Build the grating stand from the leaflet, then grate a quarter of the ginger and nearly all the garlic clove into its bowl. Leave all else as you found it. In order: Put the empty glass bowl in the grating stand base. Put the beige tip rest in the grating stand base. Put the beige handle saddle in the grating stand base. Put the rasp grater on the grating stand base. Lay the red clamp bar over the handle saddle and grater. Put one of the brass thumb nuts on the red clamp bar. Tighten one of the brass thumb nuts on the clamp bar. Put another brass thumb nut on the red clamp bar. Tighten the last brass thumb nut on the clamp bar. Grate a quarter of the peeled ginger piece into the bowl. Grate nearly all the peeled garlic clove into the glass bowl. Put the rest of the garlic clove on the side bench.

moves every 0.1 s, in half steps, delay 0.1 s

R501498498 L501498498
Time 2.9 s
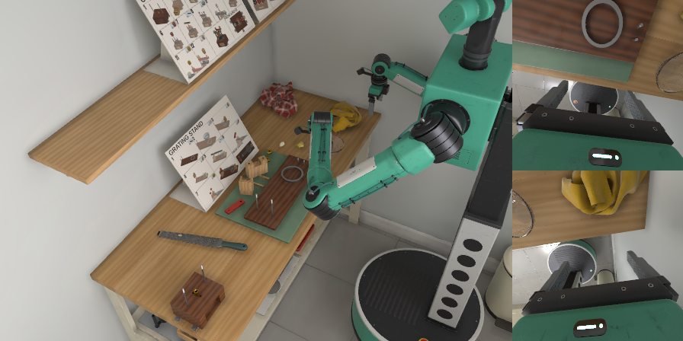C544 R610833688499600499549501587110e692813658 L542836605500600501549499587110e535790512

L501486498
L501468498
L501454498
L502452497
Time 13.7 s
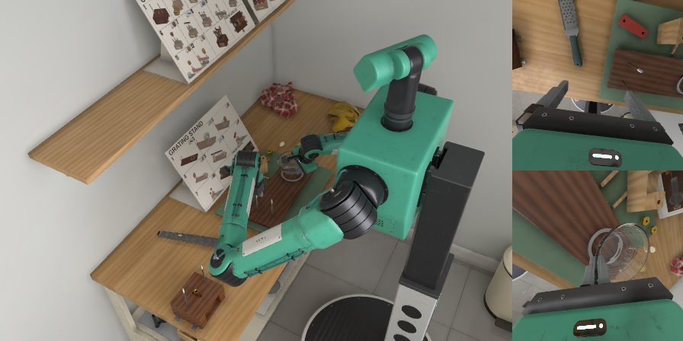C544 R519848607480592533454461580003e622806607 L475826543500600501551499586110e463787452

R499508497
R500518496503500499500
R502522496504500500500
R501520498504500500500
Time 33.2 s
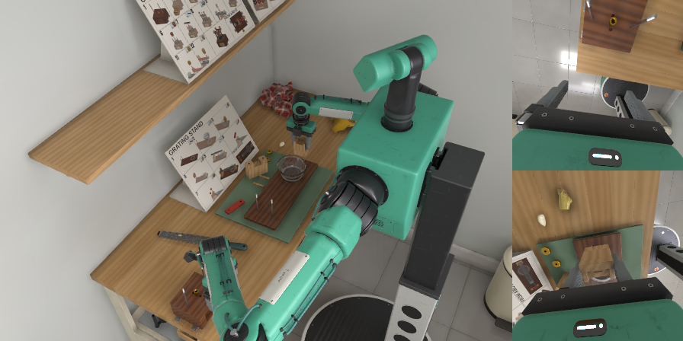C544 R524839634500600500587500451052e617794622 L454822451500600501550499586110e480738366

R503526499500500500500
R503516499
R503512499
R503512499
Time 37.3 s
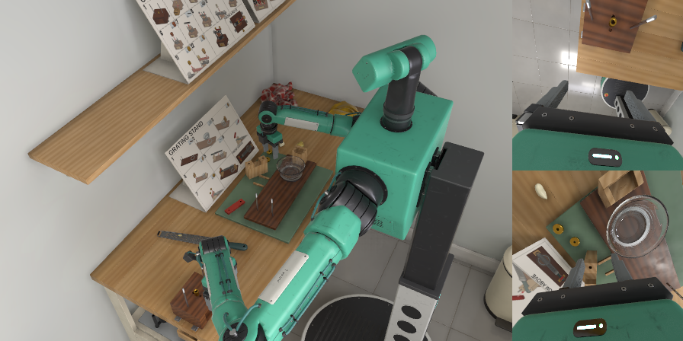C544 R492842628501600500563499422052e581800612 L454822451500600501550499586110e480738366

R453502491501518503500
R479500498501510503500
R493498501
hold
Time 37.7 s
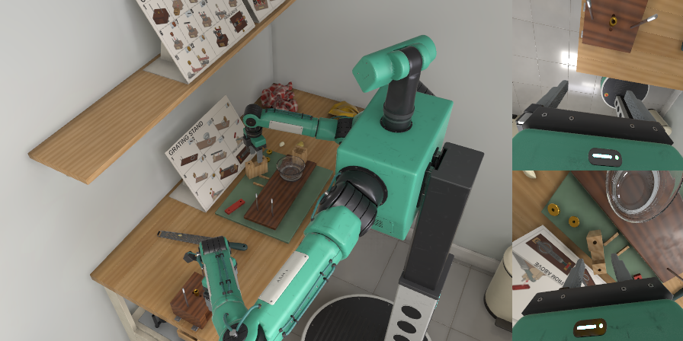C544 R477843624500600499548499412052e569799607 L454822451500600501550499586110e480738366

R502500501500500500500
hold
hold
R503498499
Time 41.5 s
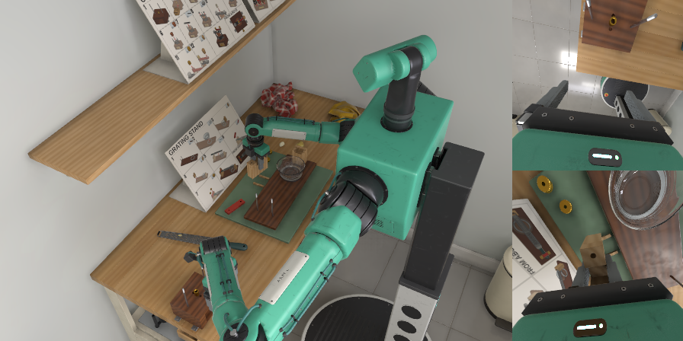C544 R478847616500600500571500430030e572801607 L454822451500600501550499586110e480738366

R511472442500434500500
R512472443500436500500
R512472443498436499500
R512474443498434499500e494486515
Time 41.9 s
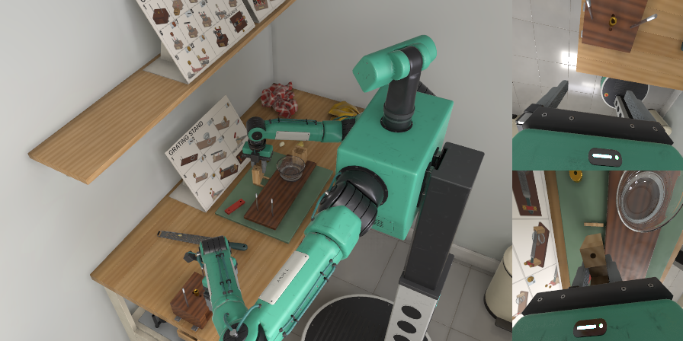C544 R481841602500600500597500477030e574800609 L454822451500600501550499586110e480738366

R511474442498434499500e491484516
R511472445500436500500
R511472445499436502500
R512472443497434501500
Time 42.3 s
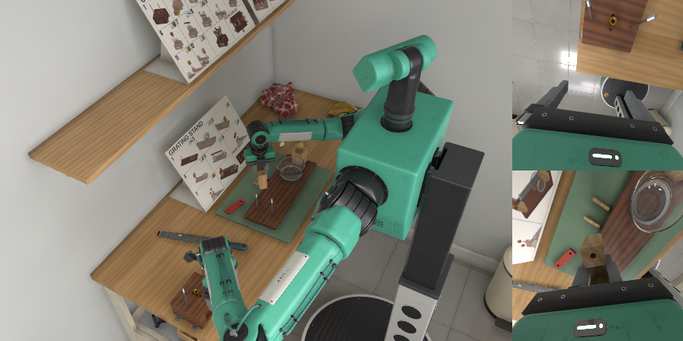C544 R482836590500600501597500525030e573797612 L454822451500600501550499586110e480738366

R511472442498434499500
R511472442498436499500
R511474445500438500500
R511476449500442500500
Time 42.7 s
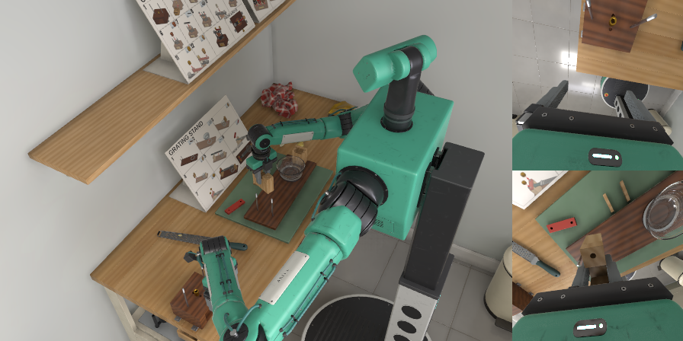C544 R484831579499600500578501563030e570795614 L454822451500600501550499586110e480738366

R509482462500458500500
R505486478498474499500e486488504
R506492489498488499500e491486509
R504496497500496500500e493484512
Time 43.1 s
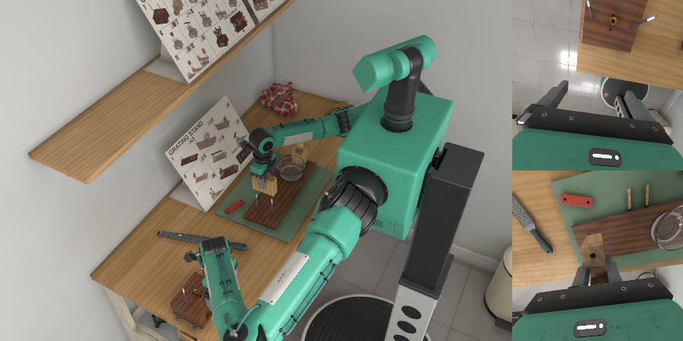C544 R486827569500600500549500587030e566792614 L454822451500600501550499586110e480738366

Re495484513
Re495484513
hold
hold
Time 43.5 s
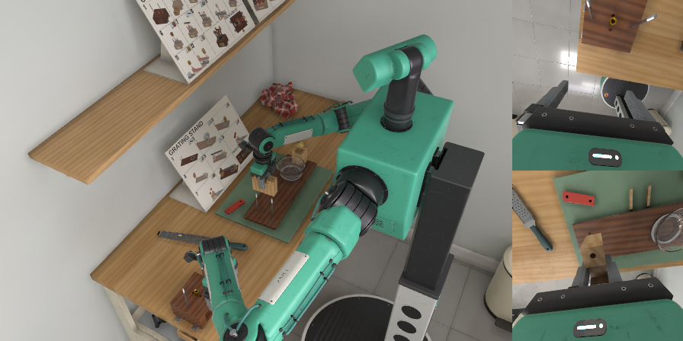C544 R486826568500600500547500588030e565789617 L454822451500600501550499586110e480738366

hold
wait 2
R500500491
R499502481
R496504478
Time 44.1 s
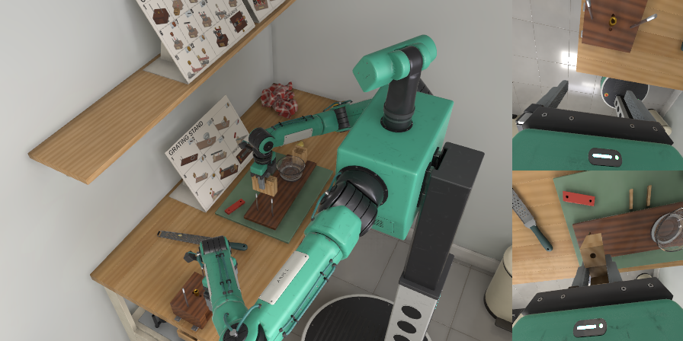C544 R486826568500600500547500588030e565789617 L454822451500600501550499586110e480738366

R497502480
R498500487499500502500
hold
hold
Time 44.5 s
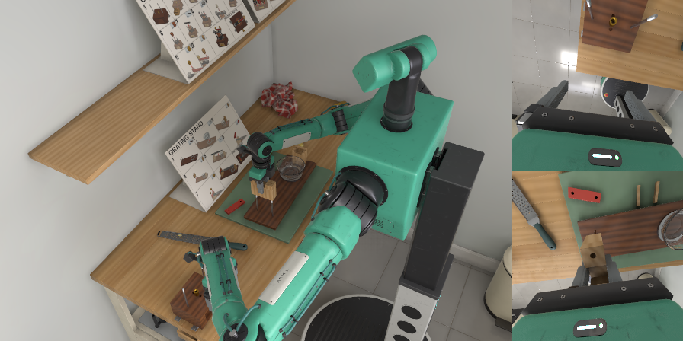C544 R485827564500600500547500588030e563790614 L454822451500600501550499586110e480738366

R504498502
hold
hold
R503504499
R504510500
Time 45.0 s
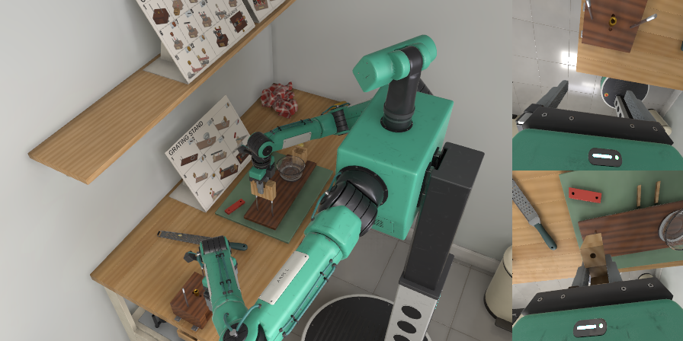C544 R485827564499600499547501588030e563790614 L454822451500600501550499586110e480738366

R504512500
R504510500
R503506499
hold
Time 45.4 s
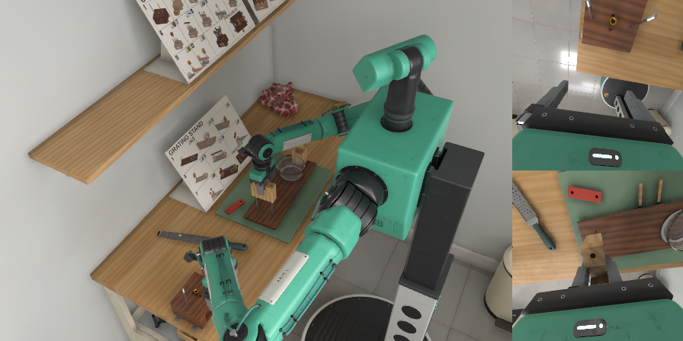C544 R485830564499600500547501588030e563791614 L454822451500600501550499586110e480738366

hold
hold
R504506502
R504516502
R504528500
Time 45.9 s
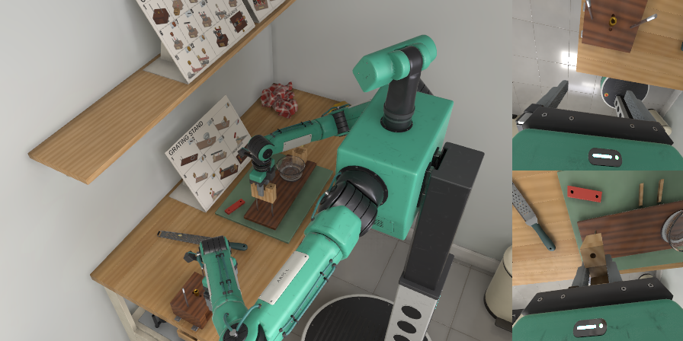C544 R485831563499600500547501588030e564791614 L454822451500600501550499586110e480738366

R503536499
R503542499
R504546500
R504544500
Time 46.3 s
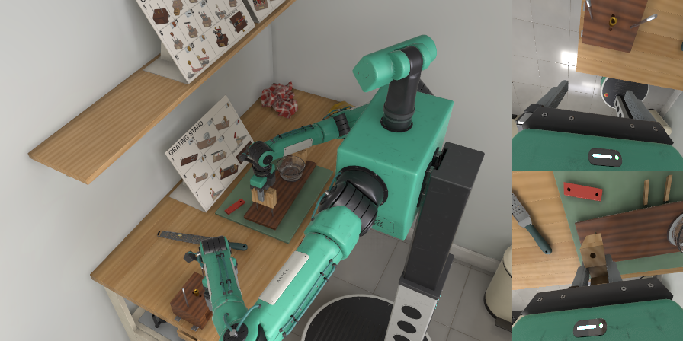C544 R485839563499600500547501588030e565793612 L454822451500600501550499586110e480738366

R504544500
R504542500
R504540500
R504534500e497504496
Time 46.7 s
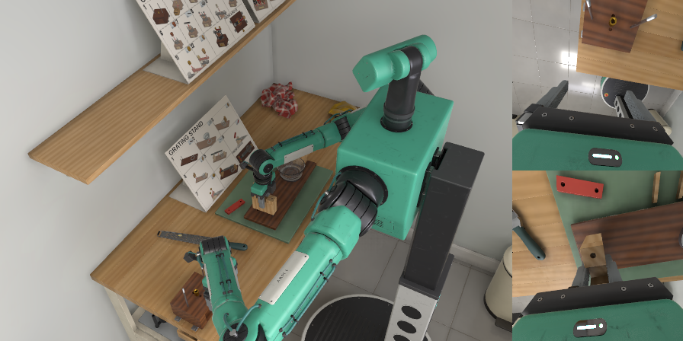C544 R485847563499600500547501588030e567796610 L454822451500600501550499586110e480738366

R504524500
R504512500
hold
hold
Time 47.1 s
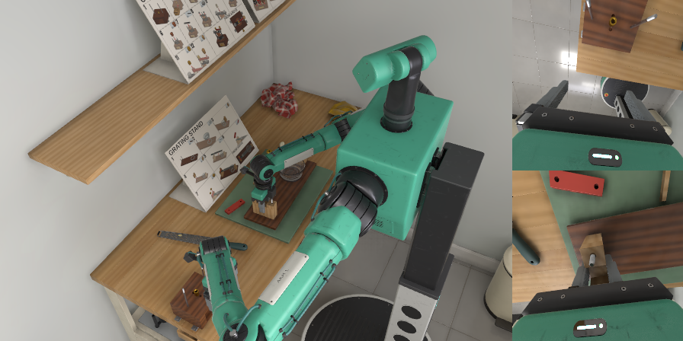C544 R485854563499600500547501588030e568797610 L454822451500600501550499586110e480739366

hold
hold
R504500500498498499516
hold
hold
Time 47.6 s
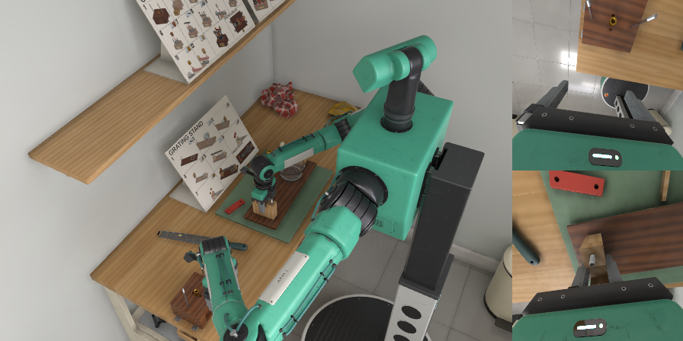C544 R485854563499600500547501588030e568797610 L454822451500600501550499586110e480739366

hold
hold
hold
R502480501
R502458501
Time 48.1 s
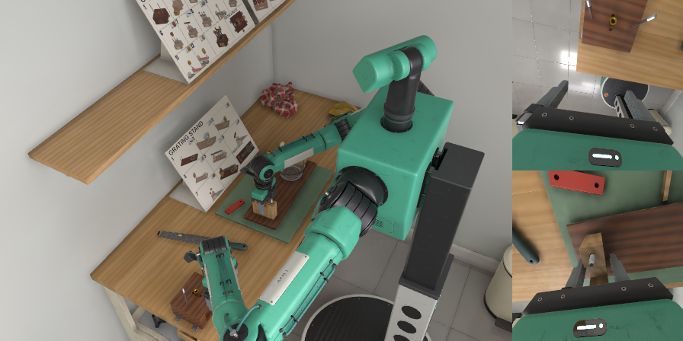C544 R485854563499600499547501588046e568797610 L454822451500600501550499586110e480739366

R502434501
R500418500
R491414491
R476420478500496500503
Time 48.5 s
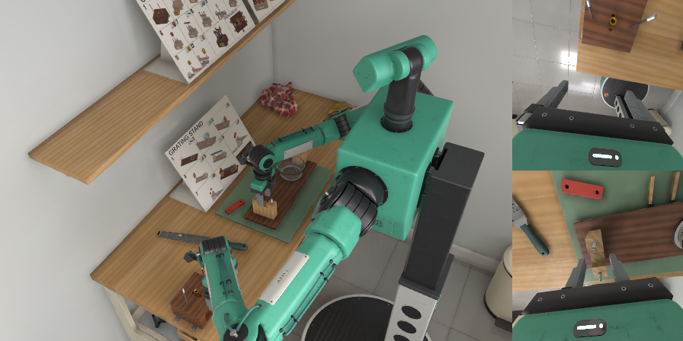C544 R485842563499600499547501588046e566794612 L454822451500600501550499586110e480739366

R449436456501492498500
R427454438501488498500
R413476426500486500500e403472436
R414494424500486500500
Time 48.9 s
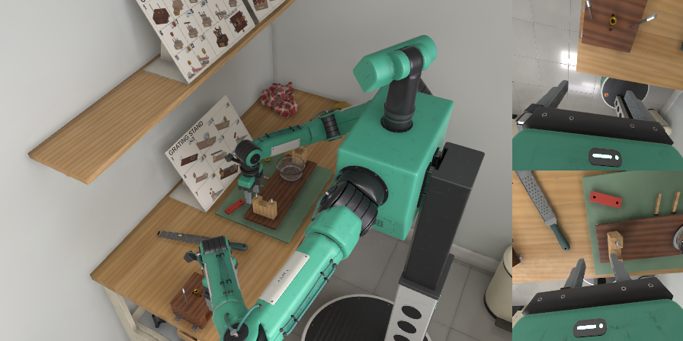C544 R472828553500600500541500591049e552790606 L454822451500600501550499586110e480739366

R421516432499486502500
R432540441499486502500
R448570454499488502500
R458592464501492503500
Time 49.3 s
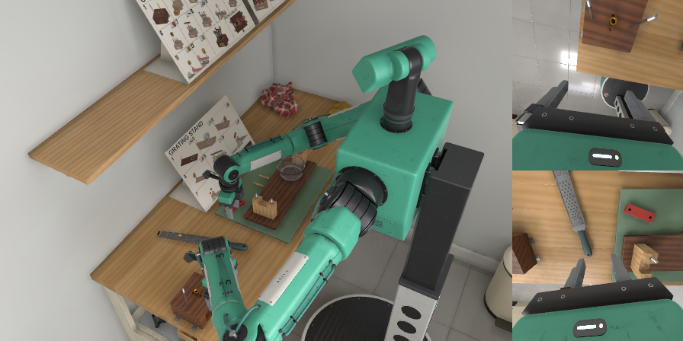C544 R457831540500600499532500595049e536786591 L454822451500600501550499586110e480739366

R468604471501492503500
R475600475499492502500
R482574483
R489546492501498503500
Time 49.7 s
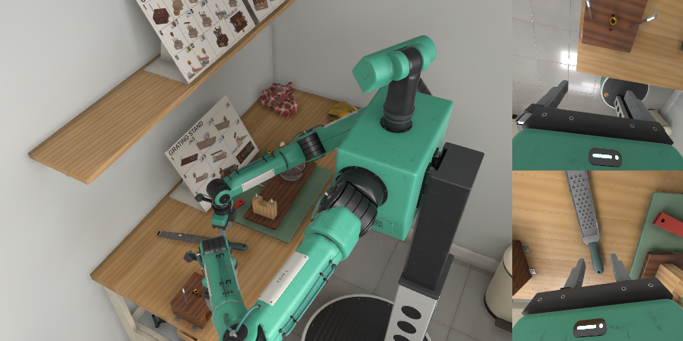C544 R449853532501600499526501597049e532788578 L454822451500600501550499586110e480739366

R497522496
R503510499
hold
hold
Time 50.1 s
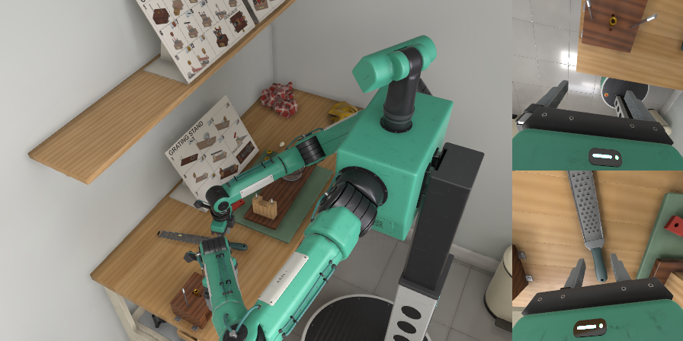C544 R447858531500600500525500597049e531788573 L454822451500600501550499586110e480739366

R502498501
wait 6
R504498502
hold
hold
hold
R506510501500498500500
R509524500e498498492
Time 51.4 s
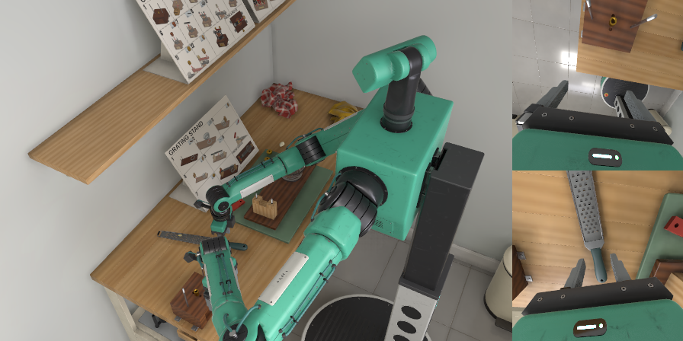C544 R447858532499600500525500597049e531788573 L454822451500600501550499586110e480739366

R507532499e496500486
R503532499500500500500
R504530500
R503520499
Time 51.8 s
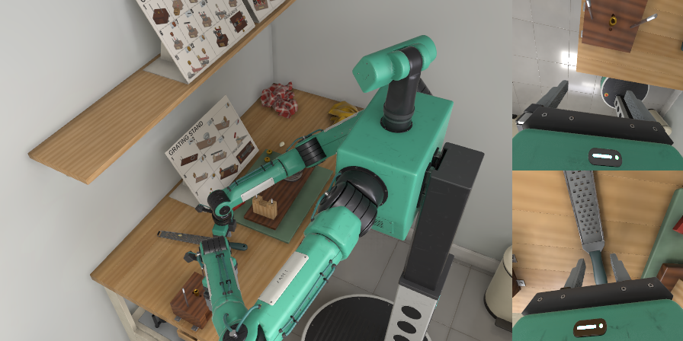C544 R448865532500600500525500597049e531789571 L454822451500600501550499586110e480739366

R504510502
hold
hold
R504498502500500500460
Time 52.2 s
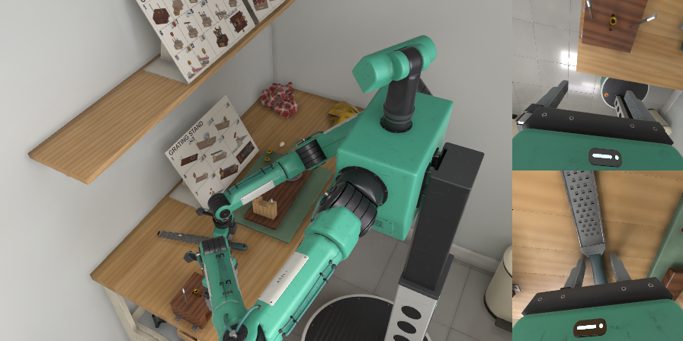C544 R448868531500600500524500597049e531789570 L454822451500600501550499586110e480739366

R502498501500500500460
R503498499500500500460
hold
hold
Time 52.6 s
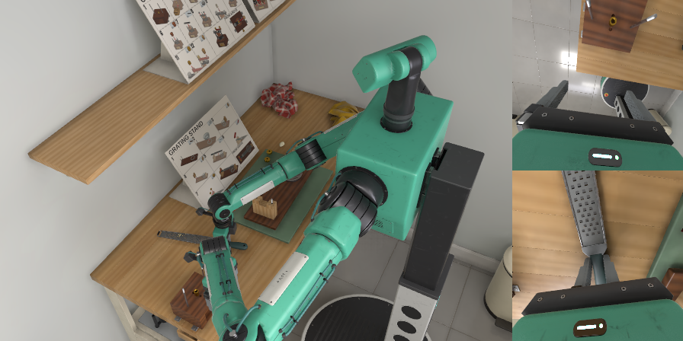C544 R448868532500600500524500597023e531789569 L454822451500600501550499586110e480739366

hold
hold
hold
R502480501
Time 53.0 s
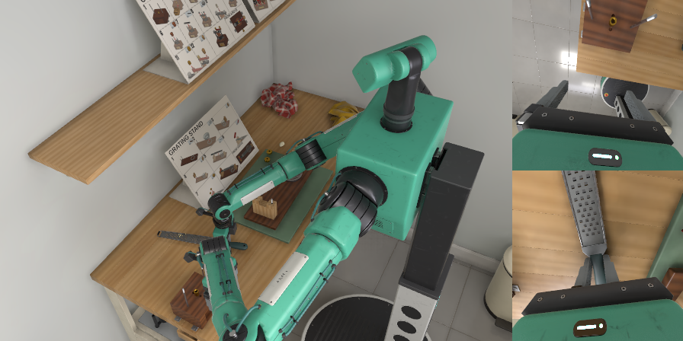C544 R448868531500600500524500597023e531789569 L454822451500600501550499586110e480739366

R502458501
R502430501
R504412502500502500500
R504400502499510502500
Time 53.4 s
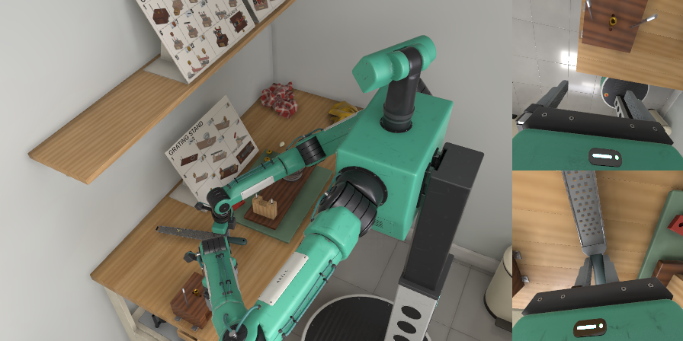C544 R448858531500600500525500597023e531789573 L454822451500600501550499586110e480739366

R504398502500518500500e489476528
R504396502500522500500e485472524
R503394504500522500500
R504396505500522500500
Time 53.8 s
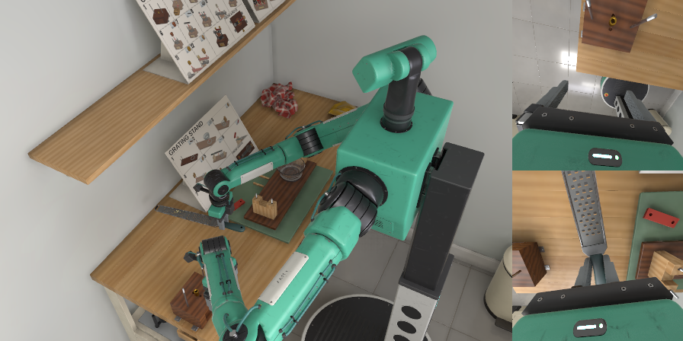C544 R448839532499600500535500594023e530784580 L454822451500600501550499586110e480739366

R505396503500522500500
R505396503500524500500
R505396503500524500500e477464508
R510404507501524498500e477452522
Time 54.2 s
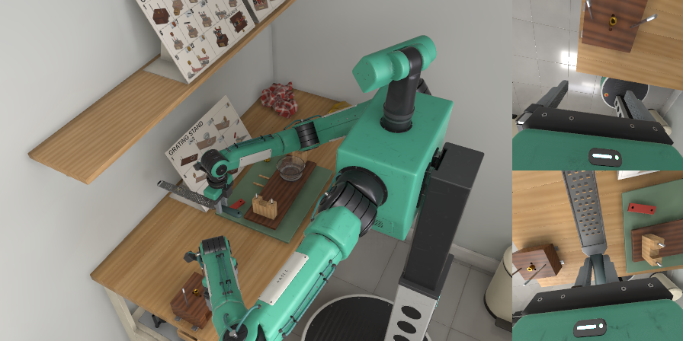C544 R449815533499600500552501585023e527780583 L454822451500600501550499586110e480739366

R513414514500526500500e479444534
R521430520500528500500e489444546
R529446527500530500500e498450554
R537466536500534500500e510458562
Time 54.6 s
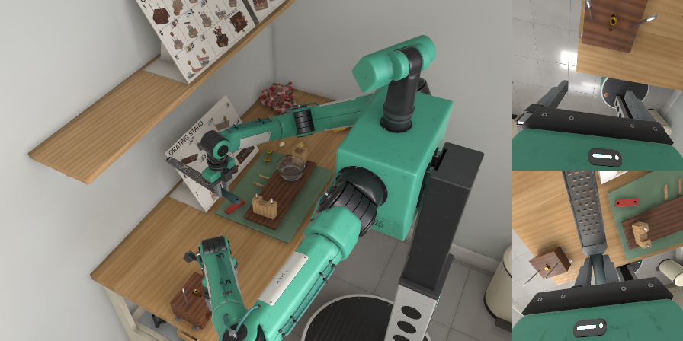C544 R451800535499600500566500575023e524769590 L454822451500600501550499586110e480738366

R545480543500536500500e519464567
R550492547500538500500e528468570
R553498549500538500500e534464573
R553498549500540500500e535458571
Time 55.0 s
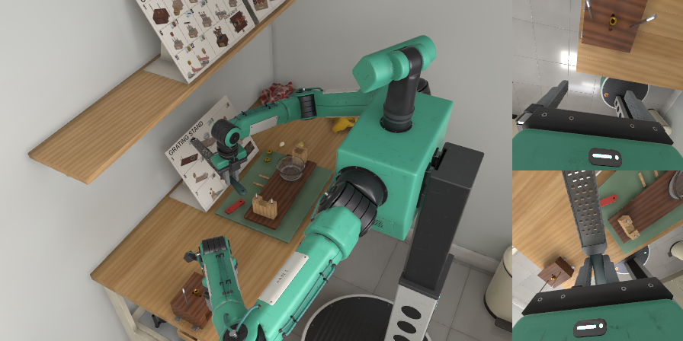C544 R461795544499600501585500553023e528762604 L454822451500600501550499586110e480739366

R553498549500540500500e538472561
R553498549500538500500e541486551
R554500547501538498500e542482552
R553498549501538498500e544484549
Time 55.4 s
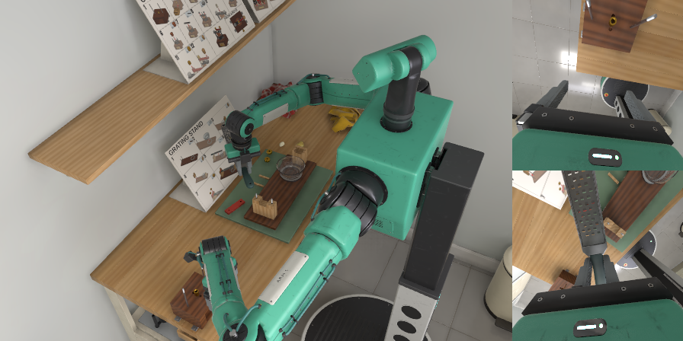C544 R471795555499600501596501526023e537756618 L454822451500600501550499586110e480738366

R553498549500538500500e546498541
R551500548500538500500e552508539
R551506545500538500500e550510534
R543518539501536498500
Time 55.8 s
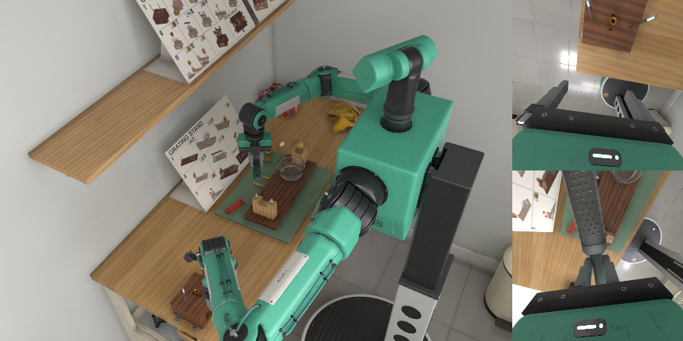C544 R482796565500600501600500498023e547755628 L454822451500600501550499586110e480738366

R537534533501534498500
R528556524502530501500
R522572519502526501500
R514586512500524500500
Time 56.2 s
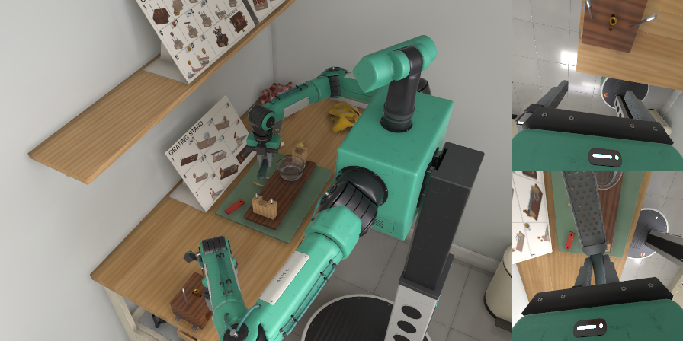C544 R488805571500600501597500474023e557759632 L454822451500600501550499586110e480738366

R510592507500524500500
R509596505502522501500
R509588505502520501500
R507564504500516500500
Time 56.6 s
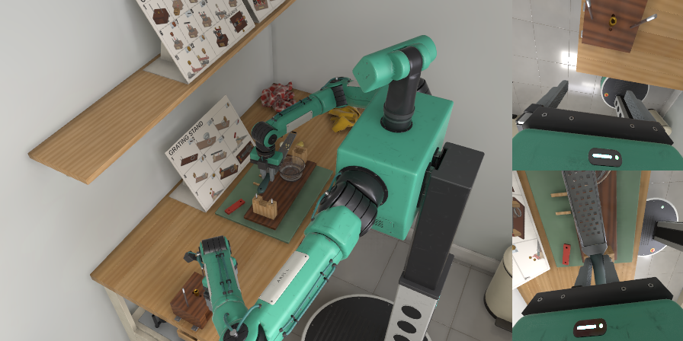C544 R490822572501600501592500460023e562769631 L454822451500600501550499586110e480738366

R505538503500510500500
R504516502
R504506500
hold
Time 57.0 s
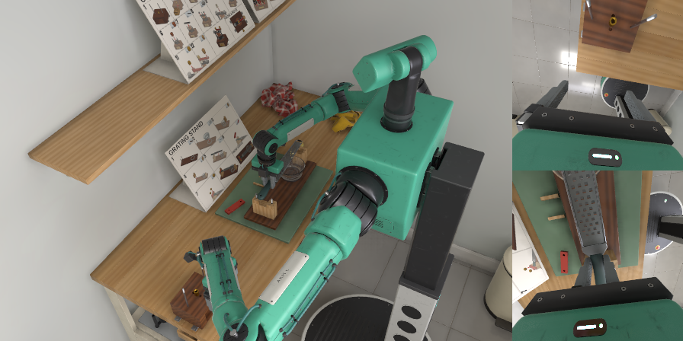C544 R490832573501600501588500453023e565774629 L454822451500600501550499586110e480738366

R502498501
hold
hold
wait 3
R502502501
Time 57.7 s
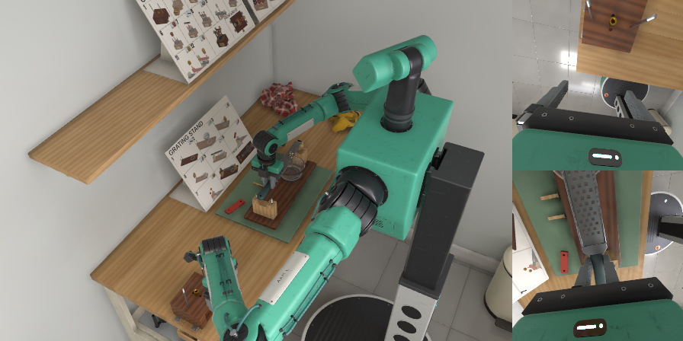C544 R490833573501600501588500453023e565774629 L454822451500600501550499586110e480738366

R501508503
R501520503
R504528502
R504530502
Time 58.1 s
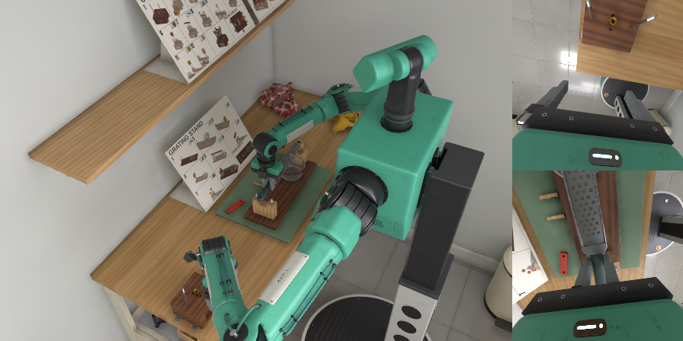C544 R490836573501600501588500453023e565775628 L454822451500600501550499586110e480738366

R504528502
R503524499
R503518499
R502514501
